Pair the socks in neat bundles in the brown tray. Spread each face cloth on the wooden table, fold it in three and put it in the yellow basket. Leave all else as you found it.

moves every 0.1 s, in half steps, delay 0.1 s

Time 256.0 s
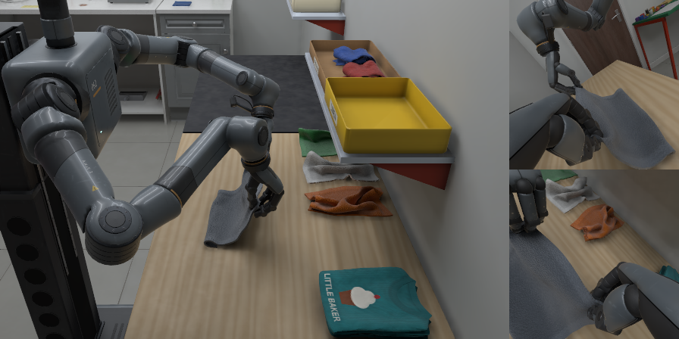C531 R503670482459591500588540525000t516546621i524556624m506556624r487551621e440630409 L503670533491599486500514599000t515455621i524446624m506446625r487451621e446615622

R539532499 L537534500
R537532500 L536532501499500496500
R536532499 L534532500499500496500
R536530499 L534532500e516510478
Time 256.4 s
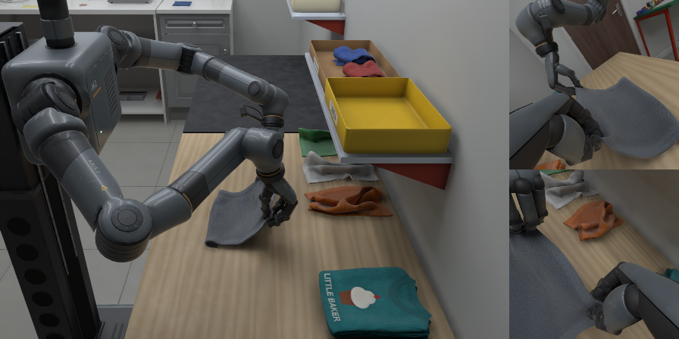C531 R511677482459591500588540525000t516546621i524556624m506556624r487551621e443632413 L511677533494599486500514599000t515455621i524446624m506446625r487451621e449619618

R534530500 L534530500502500496500
R534530500 L534530500501500494500
R534528500 L534530500
R533528498 L534528503499498496500
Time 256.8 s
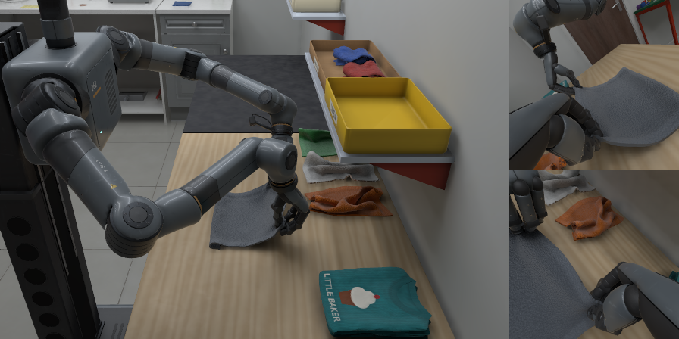C531 R518683481459591500588540525000t516546621i524556624m506556624r487551621e446633416 L518683533496599486501514599000t515455621i524446624m506445625r487451621e452621613

R533528498 L533526501
R534526500 L533526501500500497500
R533524498 L532526499501500494500
R526520498 L526520498
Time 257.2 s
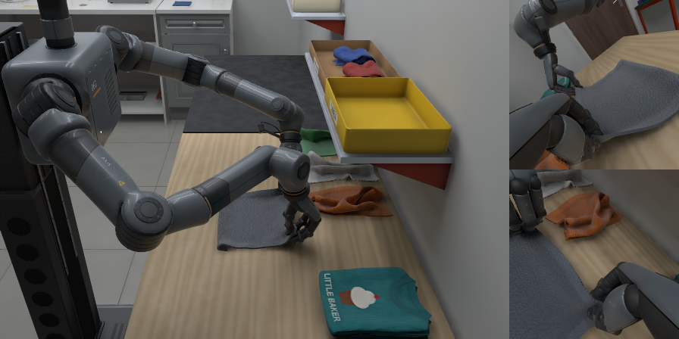C531 R525689481459591500588540525000t516546621i524556624m506556624r487551621e449634421 L525689533498599486501514599000t515455621i524446624m506445625r487451621e455624607

R517514500 L517514500
R509506499 L508506501
L503502500
hold
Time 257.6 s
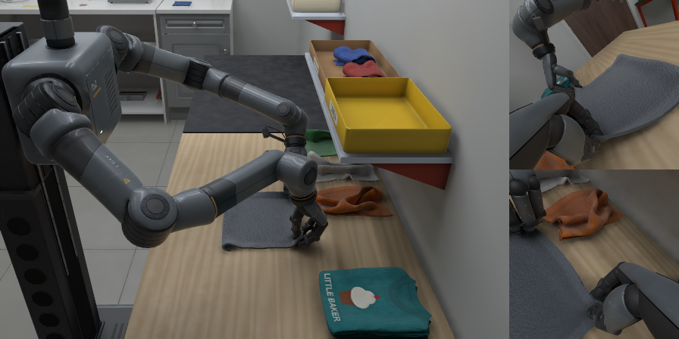C531 R528692481459591500588539525000t516546621i524556624m506556624r487551621e451634424 L529692533500599486501514599000t515455621i524446624m506445625r487451621e457626603

R500500500
Re502492496
Re511470487
Re519448479
Re522436476
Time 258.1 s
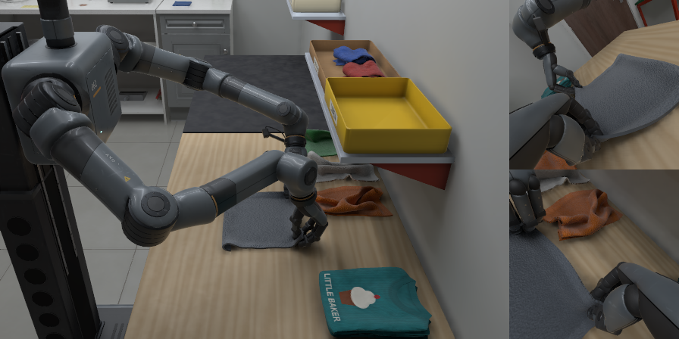C531 R529692481460591500589539525000t516546621i524556624m506556624r487551621e454628422 L529692533500599486501514599000t515455621i524446624m506445625r487451621e457626603

Re523432481
Re523432488
Re524432495
Re523432501
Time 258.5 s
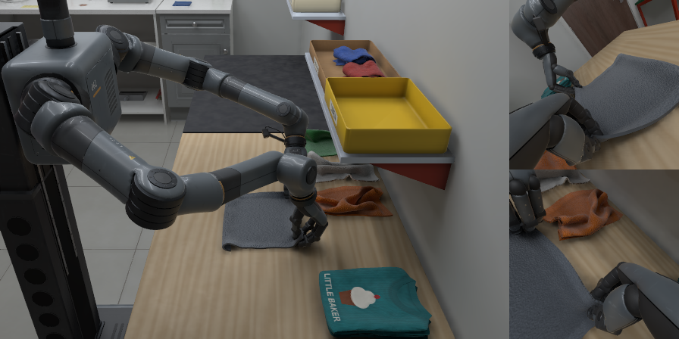C531 R529692481460591500589539525000t516546621i524556624m506556624r487551621e459614419 L529692533500599486501514599000t515455621i524446624m506445625r487451621e457626603

Re522434506
R497500500e520436510
Re518438514
Re517436520
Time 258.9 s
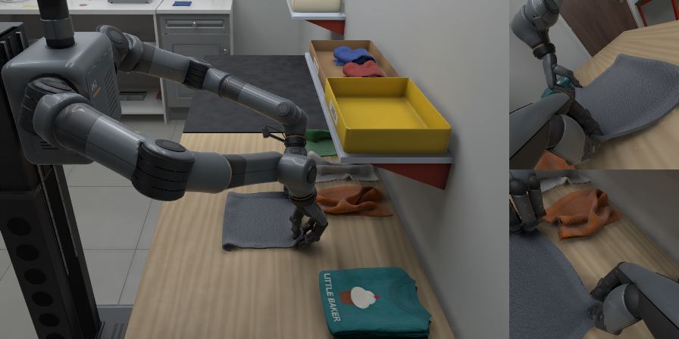C531 R528692481460591500589539525000t516546621i524556624m506556624r487551621e463600421 L529692533500599486501514599000t515455621i524446624m506445625r487451621e457626603

Re519440526
Re519442533 Le501498502
Re517446537
R497494500e512454531 L496492501
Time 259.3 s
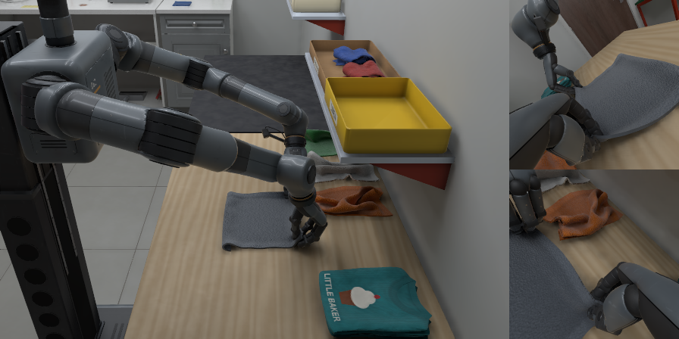C531 R528692481460591500589539525000t516546621i524556624m506556624r487551621e467587428 L529692533500599486501514599000t515455621i524446624m506445625r487451621e457625603

R484480499e497464502 L484480502
R467464499 L470464500500500503500
R451448501 L452446498
R442436502 L442436498501502504500
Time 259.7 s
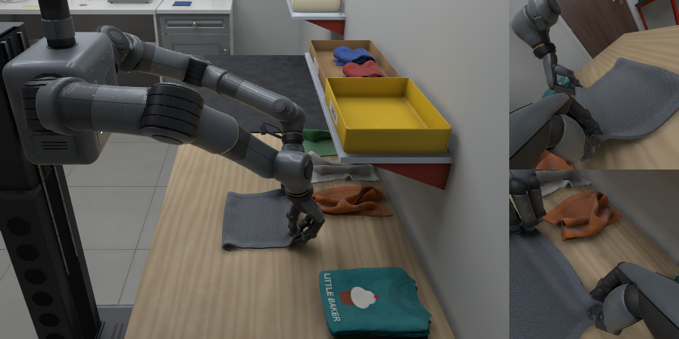C531 R525688481460591500589539525000t516546621i524556624m506556624r487551621e465581427 L526688533499599486501514599000t515455621i524446624m506445625r487451621e455624607

R437434501 L438434500499502506500
R437434501 L438434500499500506500e476464545
R437436501501500502500 L438436500499500506500
R437436501 L438436500500500507500
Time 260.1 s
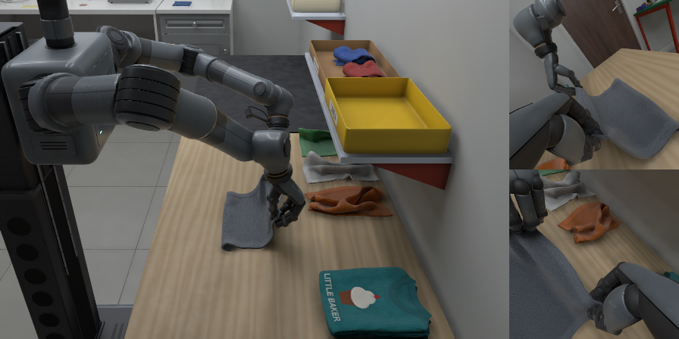C531 R511672482460592500589539525000t516546621i524556624m506556624r487551621e455568417 L511672533496599486501514599000t515455621i524446624m506446625r487451621e448615620

R437438501501500504500e456460473 L437438501500500507500
R437438501499500506500 L437436501500500507500
R434440501499500506500 L437436501499500508500
R432440502499500506500 L437438501499500508500
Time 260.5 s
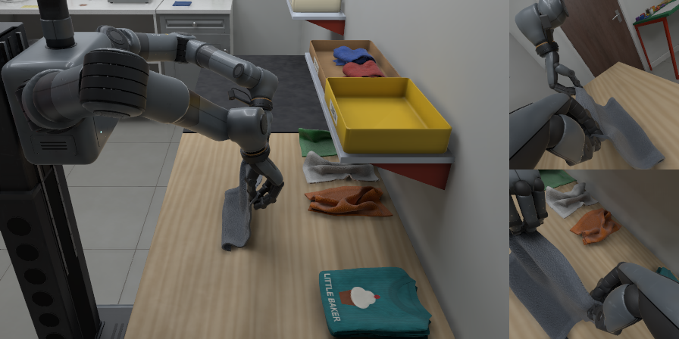C531 R499660482459591501588540524000t516546621i524556624m506556624r487551621e448562412 L499660533492599487500514599000t515455621i524446624m506446625r487451621e443610626

R434440501500500507500 L434440501500500507500
R434440501499498508500 L434440501501500509500e474458522
R434440501500498510500 L434440501500500510500e472456520
R440446502500500510500 L442446502499500508500e473458517
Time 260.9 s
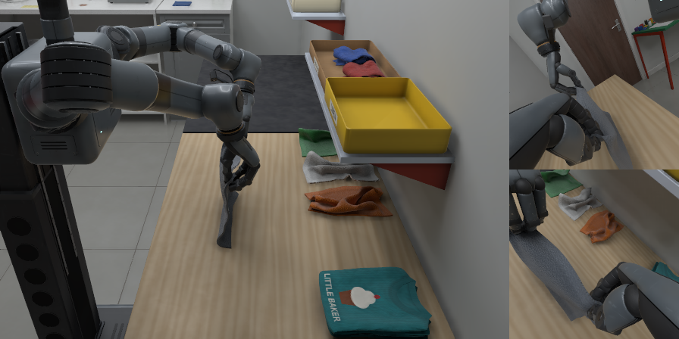C531 R484648482455589501587543524000t516546621i524556624m506556624r487551621e437558406 L485647533487598487499513599000t515455621i524446624m506446625r487451621e437602631

R454460501499500508500e466474497 L457460502e479472512
R467472502500498507500e472442523 L468470501501502504500
R472476503500498507500e470412547 L471476501
R474476502500500507500e463404561 L474476502501500504500
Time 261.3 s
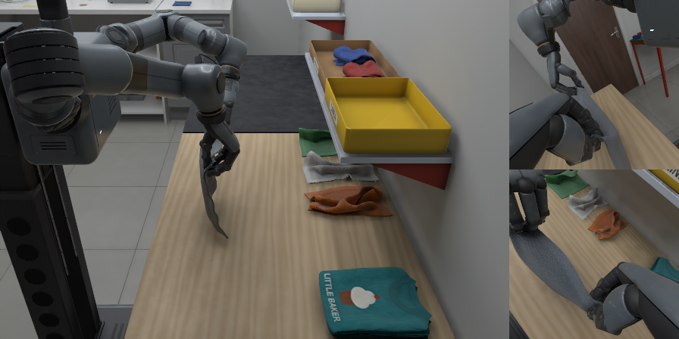C531 R474638482451587501584548525000t516546621i524556624m506556624r487551621e428552405 L474638533483598487499513599000t515455621i524446624m506445625r487451621e432595635

R473472500499500506500e457414563 L470474502499500506500
R470470500499500506500e455430557 L467470502
R474478499499500506500e468454541 L474478499500500503500
R489490498e487480517 L489492498
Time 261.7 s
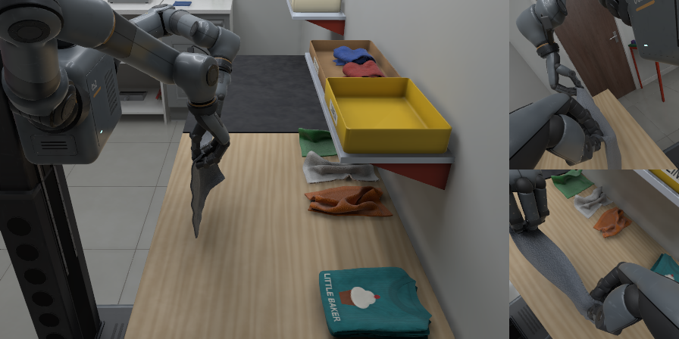C531 R467633483447585501582551525000t516546621i524556624m506556624r487551621e419534417 L468632534480597486499514599000t515455621i524446624m506445625r487451621e428591636

hold
hold
hold
hold
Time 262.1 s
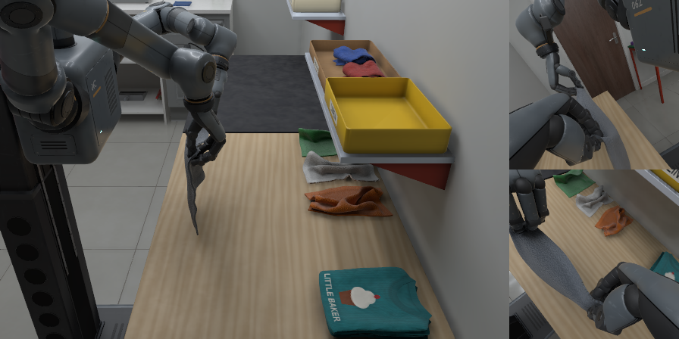C531 R466631482445584501581553525000t516546621i524556624m506556624r487551621e418531420 L466631533479597486499514599000t515455621i524446624m506445625r487451621e428590636

L498498501
R497498500 L498498501
Re496496505
hold
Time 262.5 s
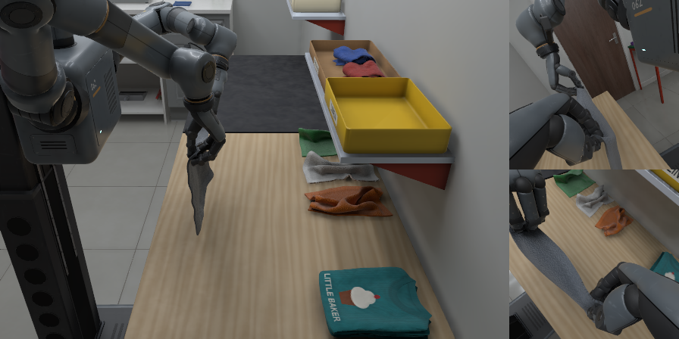C531 R466631482445584501581553525000t516546621i524556624m506556624r487551621e417531420 L466631533479597486499514599000t515455621i524446624m506445625r487451621e428590636

hold
hold
hold
R503508500 L503506500
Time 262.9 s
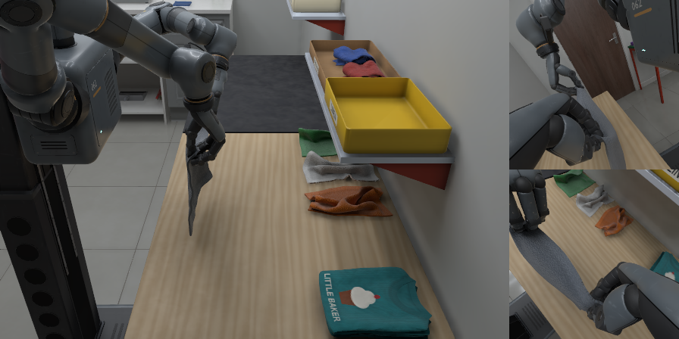C531 R466631482445584501581553525000t516546621i524556624m506556624r487551621e417531420 L466631533479597486499514599000t515455621i524446624m506445625r487451621e428590636

R508516501e518508497 L507516500
R516524501e530516493 L516526501501498502500
R524530500e536520491 L522532499
R529532499e537522493 L526532498
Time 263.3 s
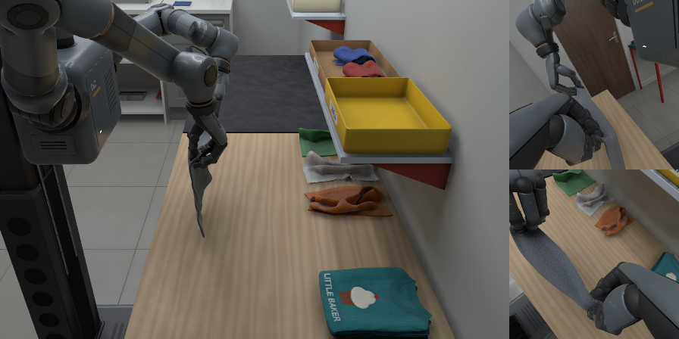C531 R467634483445584501581553525000t516546621i524556624m506556624r487551621e421532420 L468634534479597487498513599000t515455621i524446624m506445625r487451621e429592636

R530528498500500497500e536524491 L530528500
R534524500499500496500e533522491 L534524500500500497500
R537520500500500493500e531524492 L536522499499500496500
R539520499500500493500e530524493 L540520501499500496500
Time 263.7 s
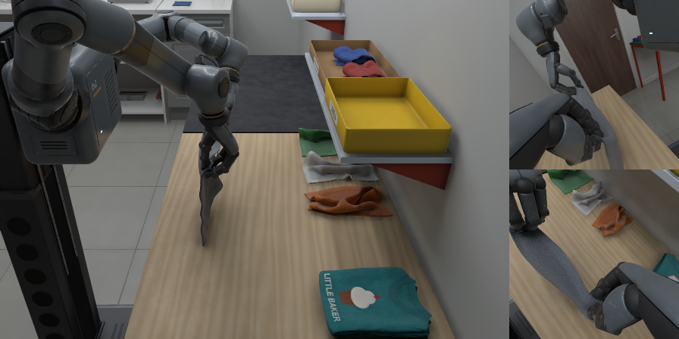C531 R474640482447585500582552525000t516546621i524556624m506556624r487551621e429537419 L474640533479597487498513599000t515455621i524446624m506445625r487451621e433597634

R542520499501500494500e530526493 L543522501501500494500
R542526499501500494500e531528495 L542526499501500494500
R540530498501500494500e532530496 L540530498499498496500
R540530498499500496500e534530495 L540532498499500496500
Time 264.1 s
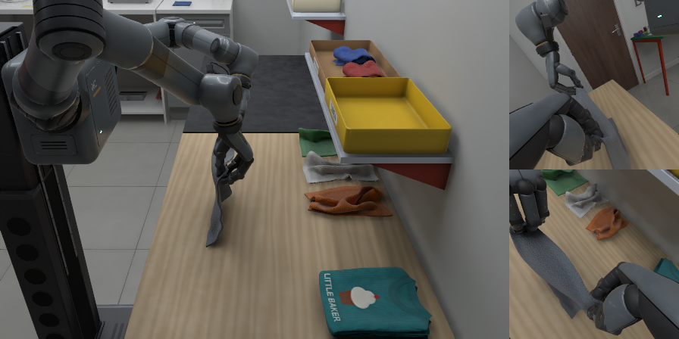C531 R484646482451587500584548525000t516546621i524556624m506556624r487551621e438544417 L484646533483598487499513599000t515455621i524446624m506445625r487451621e438602631

R542532499499500496500e535534497 L540534501501500494500
R542538499501500494500e533536498 L540536501501500494500
R542540499501500494500e532538496 L540540501501500494500
R540540498e532538499 L539540499501500494500
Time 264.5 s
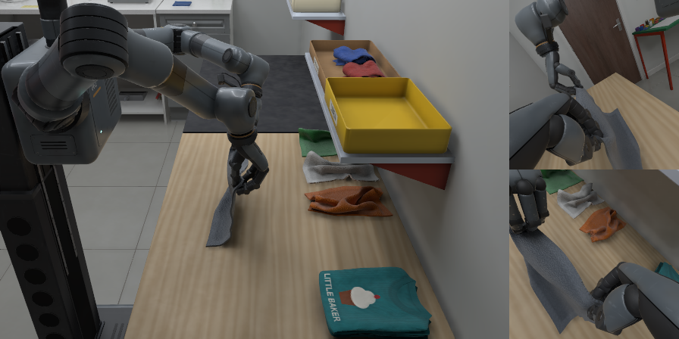C531 R493654482453588500586545525000t516546621i524556624m506556624r487551621e445552417 L493654533486598487499513599000t515455621i524446624m506445625r487451621e442607627

R540540498499500496500e532532506 L539540499499498496500
R539540499e531524515 L539542499499498496500
R539538499499500496500 L537542500500500493500
R537538500 L536540501
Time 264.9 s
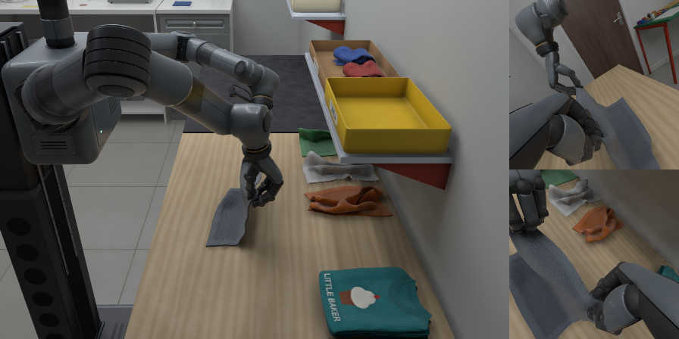C531 R502663482455589500587543525000t516546621i524556624m506556624r487551621e452558420 L502663533489599487499513599000t515455621i524446624m506445625r487451621e446612623

R536538499500500497500 L536536501499500496500
R536538499502500496500 L534536500499500496500
R536536499 L533538498501500494500
R534536500500500497500 L534538500501498494500
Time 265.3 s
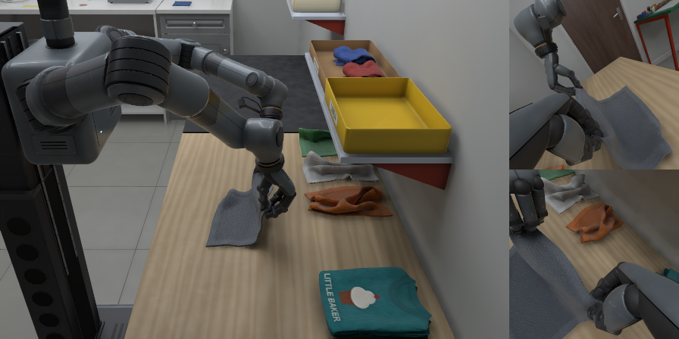C531 R509670482457590500587542525000t516546621i524556624m506556624r487551621e457563422 L509670533492599486500514599000t515455621i524446624m506445625r487451621e448616620

R534536500 L533538501501498494500
R533538498499502496500e524524522 L533538501
R533538498e522524524 L532538499499500496500
R532538499 L532536499499500496500
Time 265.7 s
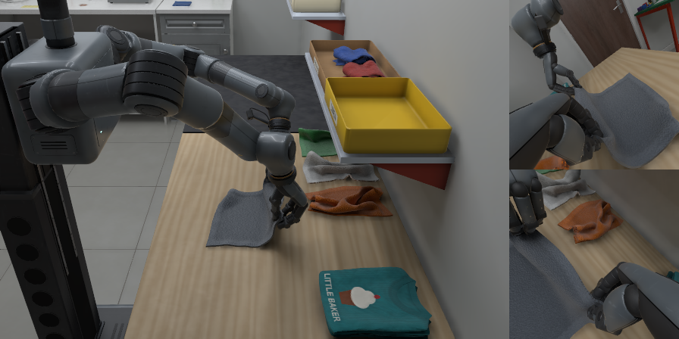C531 R516678482458591501588540525000t516546621i524556624m506556624r487551621e462569426 L516678533495599487500513599000t515455621i524446624m506445625r487451621e451620615

R532536499 L530538500501500494500
R530536498 L530536500
R529536499 L527538500500500497500
R524530500 L522530499500500497500
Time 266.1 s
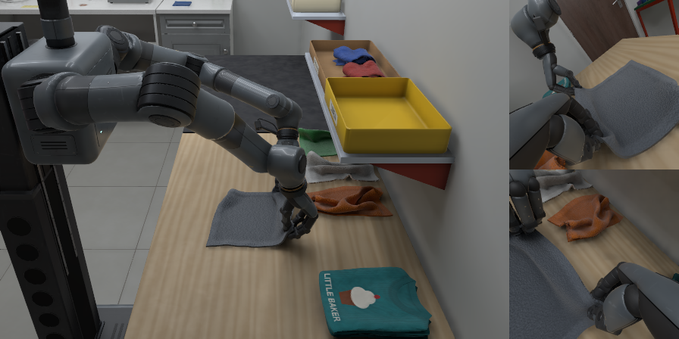C531 R524687482459591501588540524000t516546621i524556624m506556624r487551621e467578431 L524688533498599486501514599000t515455621i524446624m506445625r487451621e455625607

R517520500 L517522500
R507508500500500497500 L508510501500500497500
R500502500
hold
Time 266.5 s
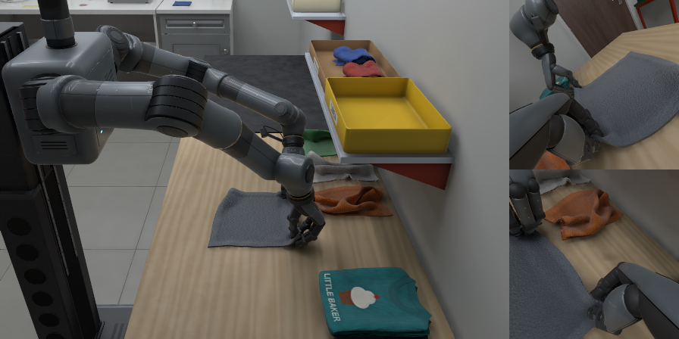C531 R527691482459591501589539525000t516546621i524556624m506556624r487551621e468581432 L527692533499599487501513599000t515455621i524446624m506445625r487451621e456626605

hold
L500500500
hold
R502500499 L502500499
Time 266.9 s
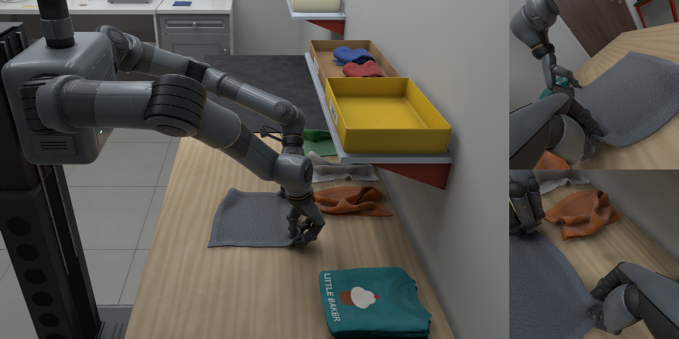C531 R527691482460592501589539524000t516546621i524556624m506556624r487551621e468581432 L527692533499599487501513599000t515455621i524446624m506445625r487451621e456626605

R503500498 L503500498
hold
hold
hold
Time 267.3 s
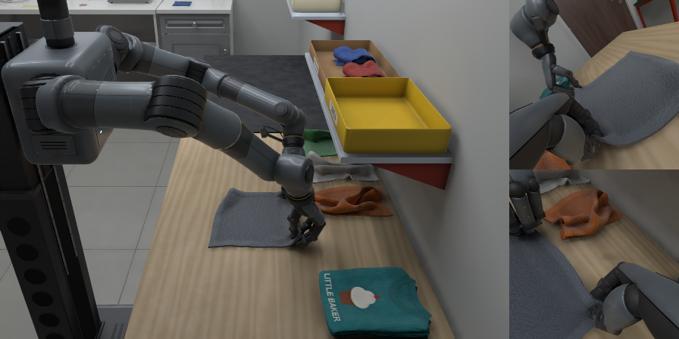C531 R527691482460591501589539524000t516546621i524556624m506556624r487551621e468581432 L527692533499599487501513599000t515455621i524446624m506445625r487451621e456626604

hold
L498500501
R500502500499498498500t504519490i499484493m500493497r500502500 L500502503499500498500t505479490i499514494m500508496r500497500
R502502499t502503499i500494498m500498499r499506500 Lt503495498i500505498m500502498r499494500
R502502499498500497500t501488503i500505500m500505501r499511500 L501502504t502511502i501494500m500494500r499487501
R503500498i500503500m500503501r499506500 L501500504t502509503i500497501m500497500r499493500
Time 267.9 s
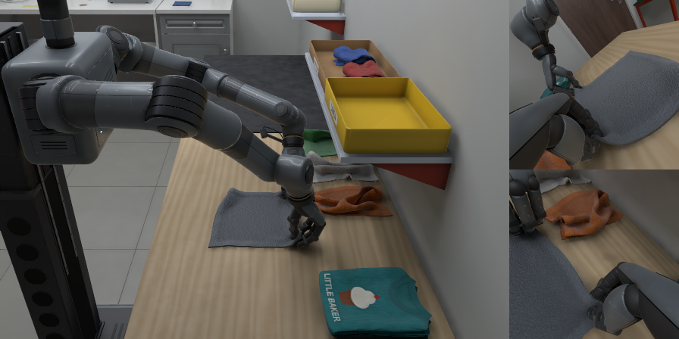C531 R528692481461592500589538525000t516543621i524558625m506558624r487556621e468581433 L527692533500599486501514599000t515457622i524444624m506443625r487445621e456626605

R503500498499500498500t501483502i501507499m500508500r499508500 L499500506t503515502i501492500m500493499r499492500
R503500498499500496500t500493501i500503500m500502500r500502500 L500500507t501507501i500496500m500497500r500498499
R504500499t500493500i501506500m500506500r499507500 L502500506t500508500i501493500m500493500r499493500e501492504
R504498499499498496500t500498500i500502500m500502500r500503500 L502498506500498500500t500501500i500498500m500499500r500498500
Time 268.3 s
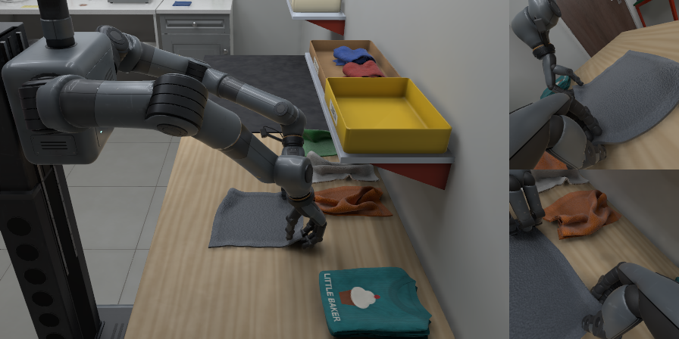C531 R528692481463593499590536524016t517530624i525563624m506563625r486562621e468581433 L527692534500599486501514599015t517469624i525438624m506438624r486439621e455626605

R509494499500498493500t500496500i500505500m500505500r499506500 L501494509t500505500i500495500m500495500r499494500
R510490497502500489500t500498500i500502500m500502500r500502500 L501492512503496500500t500502500i500498500m500498500r500498500
R509488496502500486500t500496500i500504500m500504500r500504500e494496485 L501490512504496499500t500505500i500495500m500495500r500495500
R504486495502500486500e490498475 L501486512504496499500
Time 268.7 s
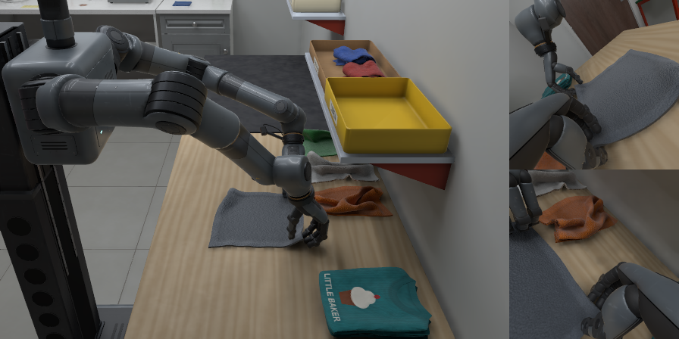C531 R531690480470595499592529525025t517526624i525567624m506567625r486568621e467579431 L528691537501599488499512599024t517474624i525433625m506433624r486433621e455624607

R498482494501498487500e485498469 L498480511506492501500
R495474494501496487500e481496464 L493474510506490501500
R489468491499496486500e476490460 L487468512504486499500
R483466490499496486500 L481464511503484500500
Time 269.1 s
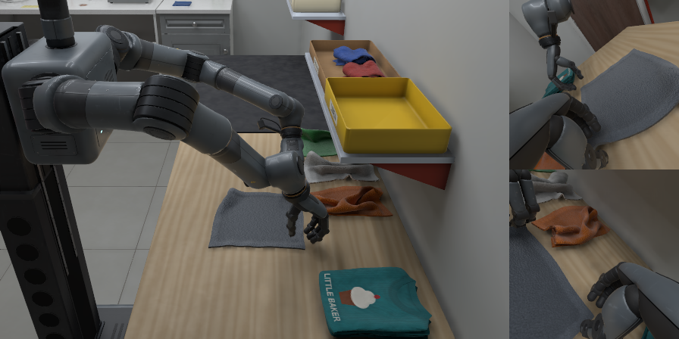C531 R531686479478598499594521527029t517524624i526569624m506569625r485570621e464579426 L527686539501600491493509599029t517476624i526430625m506431624r485431621e454622610

R479468491501494487500 L476468508503482500500
R477472492502494489500 L475472506503482500500
R470476492502496489500 L469476505503480500500
R461478491501496492500 L462476505503480500500
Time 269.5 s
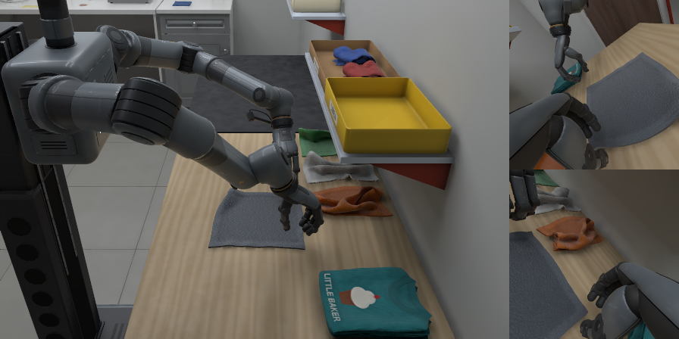C531 R526679477488599499595512530029t517524624i526569624m506569625r485570621e458577417 L522680541502600494480507598029t517476624i526430625m506431624r485430621e449617618

R449480490501496492500 L454478504501478502500
R443478492501496492500 L448480503501476502500
R436482494500496493500 L442482502501476502500
R435484493500496493500e455496466 L444482501501476502500
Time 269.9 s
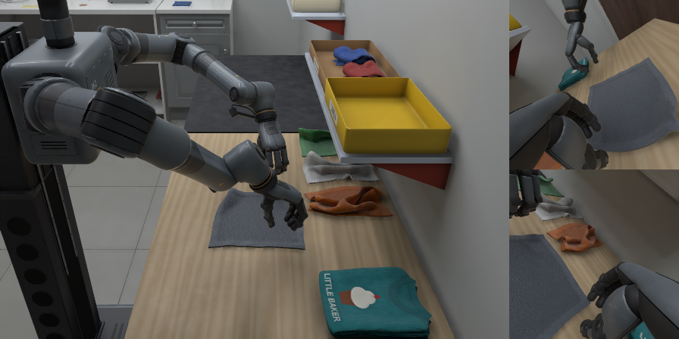C531 R516675476495600499594505533029t517524624i526569624m506569625r485570621e450577407 L512675542502600495463505593029t517476624i526430625m506431624r485430621e442612626

R435488495501496494500 L444488501501474502500
R436492497502496496500 L445490503501474502500
R439496497502496496500 L447494502501476502500
R443498500500496497500 L450498499501476502500
